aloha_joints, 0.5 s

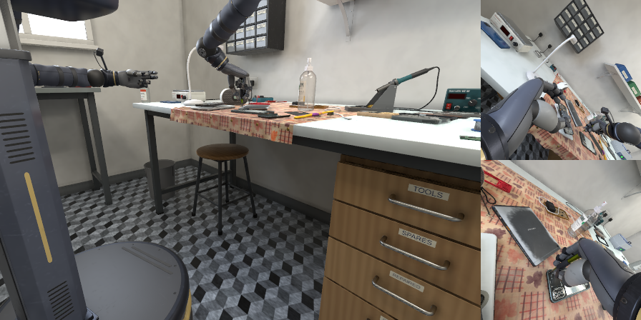R joints 78 23 -113 91 37 -88 127, 580 -155 816, 13 -11 -99, 73 -67 16, 2, tips 15 38 124, 25 55 125, 6 55 124, -10 40 59, -21 40 53. L joints -17 27 7 103 120 -36 -3, 470 230 905, 29 -96 0, -96 -29 0, 35, tips 15 -22 124, 24 -72 125, 6 -72 125, -10 -40 66, -22 -39 59. Torso joints 703. Base. Camera -283 -670 856, 82 49 -29, 52 -86 0
[-0.290, 0.467, 0.119, 1.801, 2.096, -0.630, -0.056, 0.36, 0.015, -0.022, 0.124, 0.024, -0.072, 0.125, 0.006, -0.072, 0.125, -0.010, -0.040, 0.066, -0.022, -0.039, 0.059, 1.365, 0.394, -1.966, 1.582, 0.640, -1.541, 2.209, 0.02, 0.015, 0.038, 0.124, 0.025, 0.055, 0.125, 0.006, 0.055, 0.124, -0.010, 0.040, 0.059, -0.021, 0.040, 0.053, 0.703, 0.000, 0.000, 0.000]

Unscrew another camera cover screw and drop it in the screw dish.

[-0.284, 0.469, 0.114, 1.798, 2.093, -0.627, -0.052, 0.36, 0.016, -0.022, 0.124, 0.024, -0.071, 0.125, 0.006, -0.072, 0.125, -0.010, -0.040, 0.066, -0.021, -0.039, 0.059, 1.402, 0.486, -2.053, 1.679, 0.523, -1.318, 2.071, 0.00, 0.017, 0.052, 0.119, 0.022, 0.047, 0.122, 0.006, 0.050, 0.122, -0.010, 0.042, 0.056, -0.021, 0.042, 0.051, 0.703, 0.000, 0.000, 0.001]
